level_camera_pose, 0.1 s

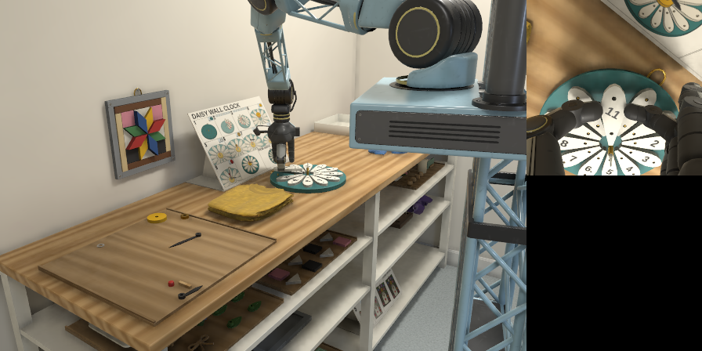R 54 533 1675, 0 100 3, 10 -3 99, 27, tips 0 -27 158, 30 103 174, 0 23 161, -30 103 174. Base. Camera 583, -1 32 95, 100 3 0
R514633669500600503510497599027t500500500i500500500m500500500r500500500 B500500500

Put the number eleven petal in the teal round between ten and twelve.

R514634669500600504510496599012t500507496i500505497m500486494r500505497
